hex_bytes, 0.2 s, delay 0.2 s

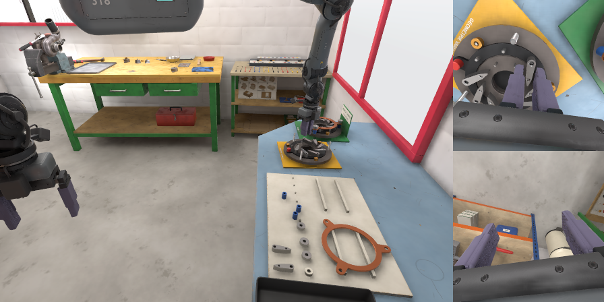R -362 354 353, 0 100 0, 95 0 30, 94. L 365 524 1032, 0 100 0, 86 0 52, 17. Base. Camera 613, -1 52 86, 100 1 0

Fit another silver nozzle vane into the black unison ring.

80080080080080080000063962E7F6806802A5CB33800800800
